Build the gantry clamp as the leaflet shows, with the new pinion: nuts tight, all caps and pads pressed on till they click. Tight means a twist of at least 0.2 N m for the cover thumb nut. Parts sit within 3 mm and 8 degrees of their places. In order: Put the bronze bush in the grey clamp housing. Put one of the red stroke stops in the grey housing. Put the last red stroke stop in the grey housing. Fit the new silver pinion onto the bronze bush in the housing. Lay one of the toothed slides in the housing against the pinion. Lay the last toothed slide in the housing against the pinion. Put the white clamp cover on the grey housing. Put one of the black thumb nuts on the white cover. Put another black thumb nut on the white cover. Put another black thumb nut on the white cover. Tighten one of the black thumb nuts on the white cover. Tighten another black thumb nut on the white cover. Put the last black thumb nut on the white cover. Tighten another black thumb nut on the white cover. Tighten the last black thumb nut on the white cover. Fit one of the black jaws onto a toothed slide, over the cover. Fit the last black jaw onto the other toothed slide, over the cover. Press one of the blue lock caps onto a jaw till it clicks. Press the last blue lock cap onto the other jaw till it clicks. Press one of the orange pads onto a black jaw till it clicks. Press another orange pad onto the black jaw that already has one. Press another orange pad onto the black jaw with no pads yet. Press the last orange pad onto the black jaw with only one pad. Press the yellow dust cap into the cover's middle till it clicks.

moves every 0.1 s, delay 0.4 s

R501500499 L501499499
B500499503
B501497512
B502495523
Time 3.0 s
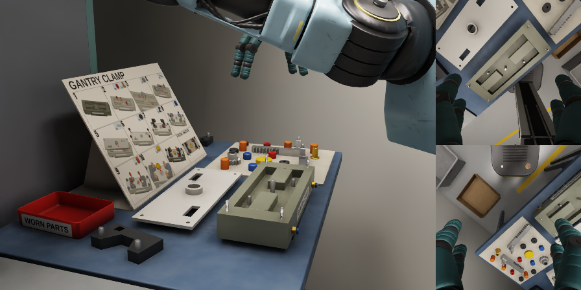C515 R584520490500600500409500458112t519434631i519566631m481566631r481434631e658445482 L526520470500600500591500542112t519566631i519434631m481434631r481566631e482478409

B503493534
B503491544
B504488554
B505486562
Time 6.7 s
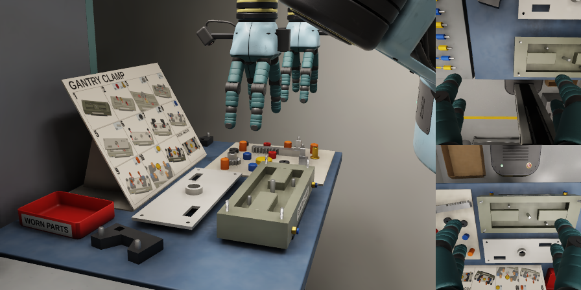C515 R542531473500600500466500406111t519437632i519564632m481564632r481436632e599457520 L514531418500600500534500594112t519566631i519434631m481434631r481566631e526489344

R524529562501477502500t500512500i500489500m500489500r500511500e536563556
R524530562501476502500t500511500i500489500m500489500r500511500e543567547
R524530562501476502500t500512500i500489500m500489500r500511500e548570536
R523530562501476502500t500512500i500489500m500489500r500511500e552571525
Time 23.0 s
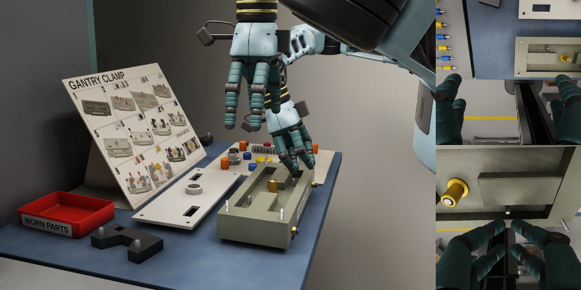C515 R544569472538591487535499594006t518489631i519511631m481511631r481490631e571505537 L514531418500600500534500594112t519566631i519434631m481434631r481566631e526489344

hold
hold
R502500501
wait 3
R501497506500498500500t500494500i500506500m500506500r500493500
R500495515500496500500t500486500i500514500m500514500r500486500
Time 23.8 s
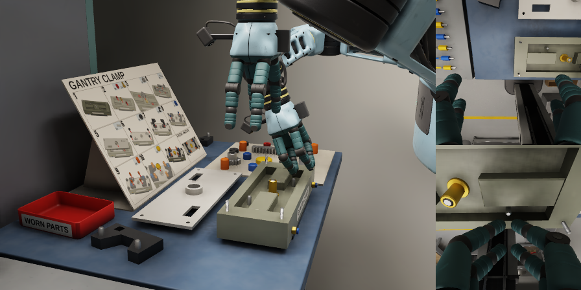C515 R544570471538591487534499594006t518489631i519511631m481511631r481490631e571505537 L514531418500600500534500594112t519566631i519434631m481434631r481566631e526489344

R499495533500490500500i500513500
R499498550500484501500
R499501564500479500500
R499502571500477500500e525499520
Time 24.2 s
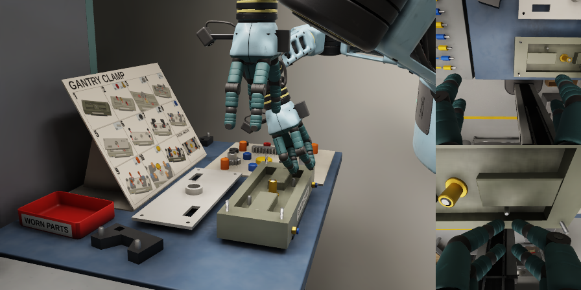C515 R544569473539591487533499594011t518486631i519513631m481513631r481487631e571505537 L514531418500600500534500594112t519566631i519434631m481434631r481566631e526489344

R499503574501476500500
R499502575501476500500
R499502575501476500500
R499502575501475500500
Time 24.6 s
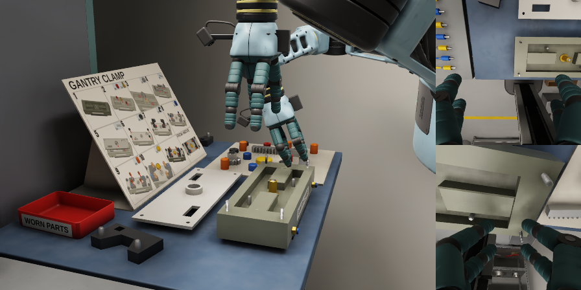C515 R543569490540592493515500599033t518475631i519524631m481524631r481476631e577506543 L514531418500600500534500594112t519566631i519434631m481434631r481566631e526489344

R499502575501475500500
R499502575501475500500e520500510
R499502575502475500500e518498508
R499502575502475500500
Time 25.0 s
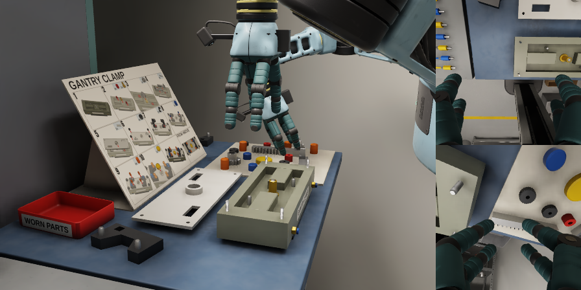C515 R543570513540592503491501600034t518475631i519525631m481525631r481476631e586506549 L514531418500600500534500594112t519566631i519434631m481434631r481566631e526490344

R499502575502475500500
R500502574501476500500
R500502572501476500500
R500503567502478500500
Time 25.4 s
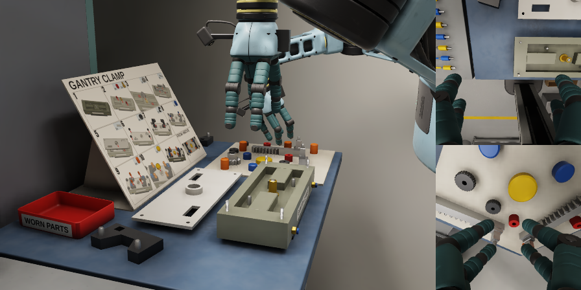C515 R542571542537592515459501591034t518475631i519525631m481525631r481476631e594506553 L514531418500600500534500594112t519566631i519434631m481434631r481566631e526489344

R500506550502483501500
R500509531502489501500
R500508515
hold
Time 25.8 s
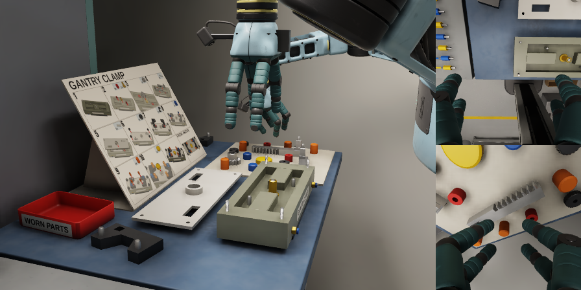C515 R541572567531592525436501576034t518475631i519525631m481525631r481476631e599507555 L514531418500600500534500594112t519566631i519434631m481434631r481566631e526489344

R501501501501499500500
hold
hold
hold
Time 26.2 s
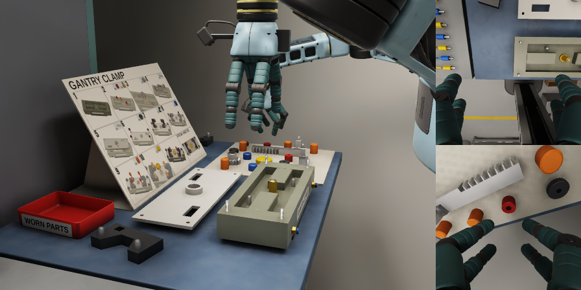C515 R541574578527592529427500568034t518475631i519525631m481525631r481476631e601509556 L514531418500600500534500594112t519566631i519434631m481434631r481566631e526489344

hold
R500499498
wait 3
R501499499
hold
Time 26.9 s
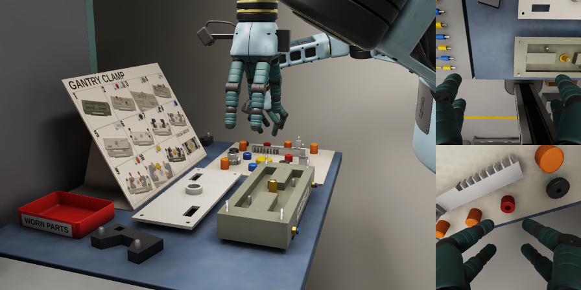C515 R541575579527591530426500568034t518475631i519525631m481525631r481476631e601509556 L514531418500600500534500594112t519566631i519434631m481434631r481566631e526489344

hold
R501504499
R502509500
R502517500
R502521500
R502521500
R501517500t500505500i500495500m500495500r500505500
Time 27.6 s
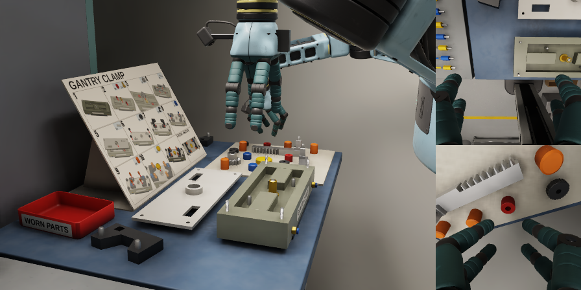C515 R541575578527591530426500568034t518475631i519525631m481525631r481476631e601509556 L514531418500600500534500594112t519566631i519434631m481434631r481566631e526489344

R501510499
Rt500505500i500495500m500495500r500505500
Rt500505500i500495500m500495500r500505500
Rt500501500i500499500m500499500r500501500
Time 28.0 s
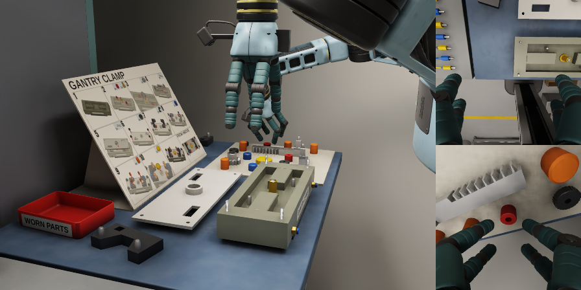C515 R541581579528591530426500568034t518475631i519525631m481525631r481476631e600511556 L514531418500600500534500594112t519566631i519434631m481434631r481566631e526489344

Rt500504499i500493498m500494498r500506498
Rt500509497i500486495m500487495r500513495
Rt500513495i500480492m500480492r500520492
R501498499m500484494r500516494
